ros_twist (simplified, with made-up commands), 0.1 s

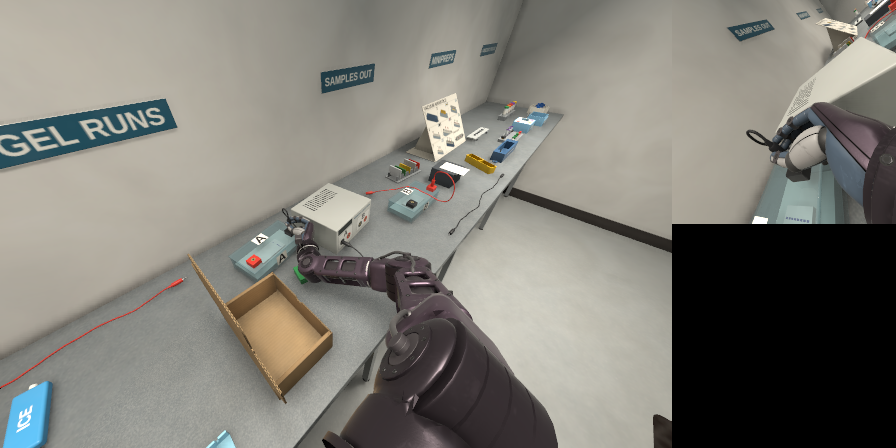R 600 -432 113, 100 6 -3, 6 -100 1, 8, tips 12 27 105, 20 48 105, 6 48 105, -8 36 47, -18 35 42. Base. Head -50 40. Camera 105 -68 614, 49 -58 -65, -77 -64 0

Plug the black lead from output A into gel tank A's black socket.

twist: {linear: {x: 0.000, y: 0.000, z: -0.012}, angular: {x: 0.00, y: 0.00, z: 0.00}}
gripper: {position: 0.000}
thumb: {thumb_x: 0.000, thumb_y: 0.000, thumb_z: 0.000}
index: {index_x: 0.000, index_y: 0.000, index_z: 0.000}
middle: {middle_x: 0.000, middle_y: 0.000, middle_z: 0.000}
ring: {ring_x: 0.000, ring_y: 0.000, ring_z: 0.000}
little: {little_x: 0.000, little_y: 0.000, little_z: 0.000}
cmd_vel: {linear: {x: 0.000, y: 0.000}, angular: {z: 0.00}}
head: {pan: 0.00, tilt: 0.00}
